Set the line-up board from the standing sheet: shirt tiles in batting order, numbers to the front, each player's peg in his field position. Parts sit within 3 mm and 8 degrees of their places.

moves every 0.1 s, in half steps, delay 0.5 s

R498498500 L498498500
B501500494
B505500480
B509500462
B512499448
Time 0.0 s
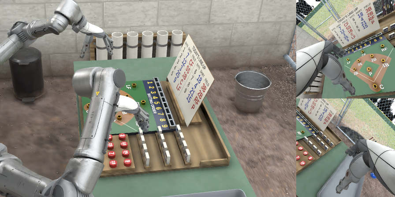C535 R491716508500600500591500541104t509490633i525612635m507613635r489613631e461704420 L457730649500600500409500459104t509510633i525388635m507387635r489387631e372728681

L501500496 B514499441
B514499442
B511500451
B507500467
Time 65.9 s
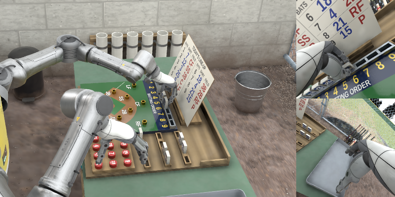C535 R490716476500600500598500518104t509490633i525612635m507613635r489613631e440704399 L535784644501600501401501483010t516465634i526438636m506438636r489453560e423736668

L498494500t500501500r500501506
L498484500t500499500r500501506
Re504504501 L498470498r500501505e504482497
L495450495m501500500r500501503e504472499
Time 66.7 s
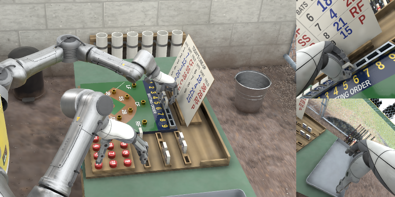C535 R490716476500600500598500518104t509490633i525612635m507613635r489613631e440704399 L535783645501600501401501483022t515469634i526431636m506431636r489456569e423734668

L468502396498500502500e524508482
L468504396e527508480
L468504398e532506473
L468502398e536506468
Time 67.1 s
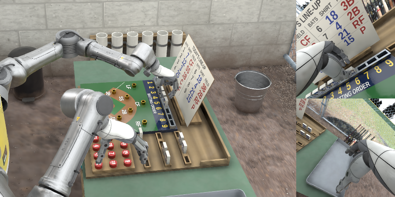C535 R490716476500600500598500518104t509490633i525612635m507613635r489613631e440704398 L532773637502600501401502483022t515469635i526431636m507431636r489456571e424730668

L466502398e537508466
L466504398e541506463
L467504400
L469504402
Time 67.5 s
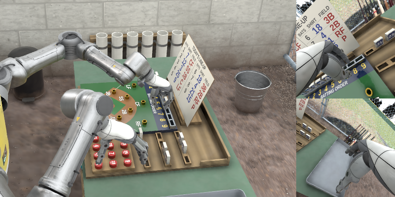C535 R490716476500600500598500518104t509490633i525612635m507613635r489613631e440704399 L526774615501600500401501483022t515469635i526431636m507431636r489456571e429731664

L470504405
L474504419
L478504433500498502500
L482504448
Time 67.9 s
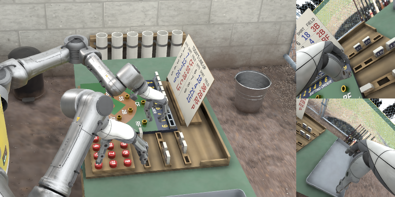C535 R490716476500600500598500518104t509490633i525612635m507613635r489613631e440704399 L519775593501600500401501483022t515469635i526431636m507431636r489456571e436732657

L486506460
L490508477
L493508491498500500500
L495504497
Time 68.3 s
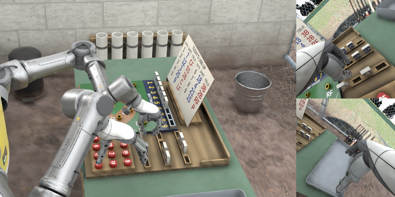C535 R490716476500600500598500518104t509490633i525612635m507613635r489613631e440704399 L514776575501600500402501483022t515469635i526431636m507431636r489456571e445734647

hold
hold
L498502502
L497526505e498510502
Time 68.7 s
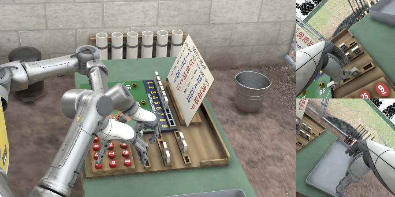C535 R490716476500600500598500518104t509490633i525612635m507613635r489613631e440704399 L512778567500600501402500482022t515469635i526431636m507431636r489456571e447736643

L497550505t500497500i500503500m500502500
L497548505t501494500i500506500m500506500
L498532502t501494500i500506500
L496516501t501495500i500506500m500506500
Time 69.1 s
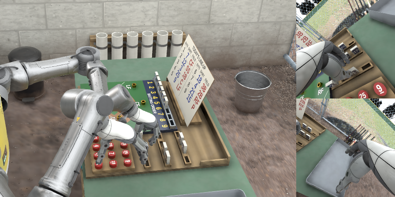C535 R490716476500600500598500518104t509490633i525612635m507613635r489613631e440704399 L512778566500600500402500482022t515469635i526431636m507431636r489456571e447736643

Lt501495500i500506500m500506500
Lt500499499i499502499m500501499
L498500502t501490497i499504498m499503498r500500499
Lt502482494i498507497m499507496r500500497
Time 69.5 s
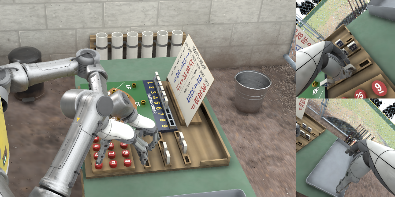C535 R491716476500600500598500518104t509490633i525612635m507613635r489613631e440705399 L511787567500600500402500482014t516465635i526435636m507435636r489456571e447741644

Lt502477491i498510496m499510495
Lt502478492i498511496r500500497
Lt502479492m499510495r500500497
L498498502t502479492r500500497
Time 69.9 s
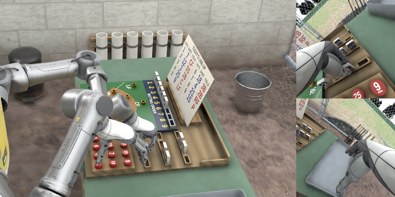C535 R490716476500600500598500518104t509490633i525612635m507613635r489613631e440705399 L511788567500600500402500482009t516464635i526438636m507438636r489456571e447741644

Lt502479492r500500497
Lt502479492r500499497
Lt502479492r500499497
Lt502479492r500499497
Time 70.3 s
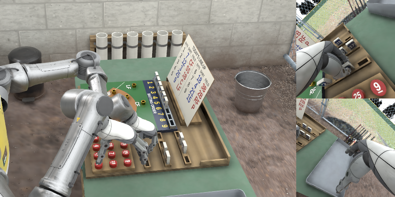C535 R490716476500600500598500518104t509490633i525612635m507613635r489613631e440705399 L511788567500600500402500482007t517461634i526438635m507438635r489456568e447741644

Lt501479492r500499498
L498490502t501479492
L496472503t501479492r500499499
L499448504t501479492
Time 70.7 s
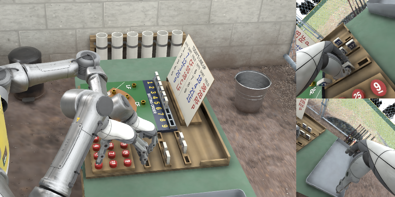C535 R490716476500600500598500518104t509490633i525612635m507613635r489613631e440705399 L511788567500600500402500482007t517461634i526438635m506438635r489455563e447741644

L499426506t501479492
L506422525502502498500t501479492e494450513
L519438560503500495500t501479492
L530462591503500495500t501479492
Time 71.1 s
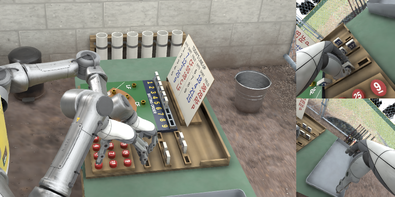C535 R490716476500600500598500518104t509490633i525612635m507613635r489613631e440705399 L511787567500600500402500482007t517461634i526438635m506438635r489454561e447740644

L534484606503500495500t501479492
L537496610505500493500t501479492m500510496
L537500608505500493500t501479492i497512496e459500547
L535500608505500493500t501479492e460500542
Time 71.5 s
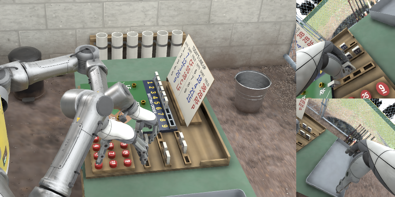C535 R490716476500600500598500518104t509490633i525612635m507613635r489613631e440704399 L513773571501600501402501482007t517461634i526438635m506438635r489454560e445731647

L535500608505500493500t501479492e463502536
L534500606505500493500t501479492e468504529
L534500602503500493500t501479492e471502525
L530500595503500493500t500479492e475504522
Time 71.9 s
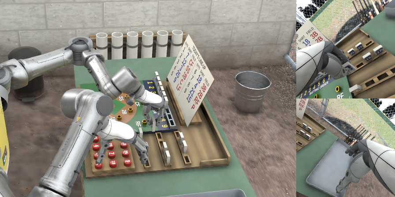C535 R491716476500600500598500518104t509490633i525612635m507613635r489613631e440704399 L521770593505600504402505482007t517461634i526438636m507438635r489454560e436730658

L526502581505498493500t500479492e484508515
L519510562505498493500t500479492e489508510
L513520543505500493500t500479492e493514507
L506520525503500493500t500479492
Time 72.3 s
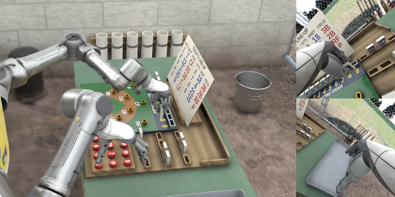C535 R490716476500600500598500518104t509490633i525612635m507613635r489613631e440704399 L529770615509599507402510483006t517461634i526439636m507438635r489454560e428730665

L502518512503500495500t500479492
L498510502t500479492
L498504498502500498500t500479492
L498498498500500498500t500479492
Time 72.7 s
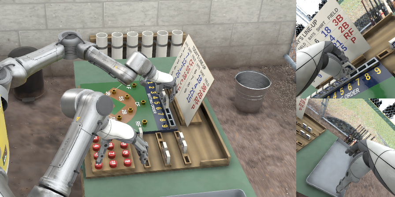C535 R490716476500600500598500518104t509490633i525612635m507613635r489613631e440704399 L534772631513599510403514483006t517461634i526439636m507438635r489454560e425731667

Lt500479492
Lt500479492
Lt500479492
Lt500479492
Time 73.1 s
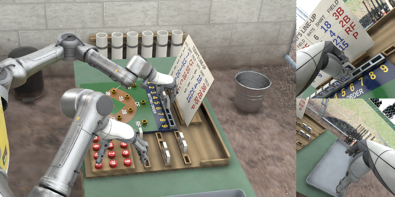C535 R490716476500600500598500518104t509490633i525612635m507613635r489613631e440704399 L535776634515598512403517483006t517461634i526439636m507438635r489454560e424733668

L498498498t500479492
Lt500479492
Lt500479492
Lt500479492
Lt499479492
L498500500t499479492
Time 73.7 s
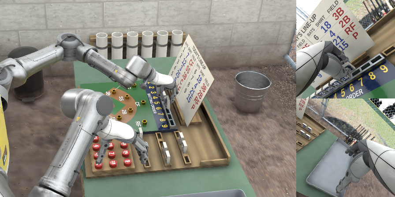C535 R490716476500600500598500518104t509490633i525612635m507613635r489613631e440704399 L535776634516598512403517483006t517461634i526439636m507438635r489454560e424734668

L496512501499500494500t499479492
L494526499499502490500t499479492
L494524499t499479492
L495512497t499479492
L497504494498500500500t499479492
L497502494497500505500t499479492
L502504502492500513500t499479492
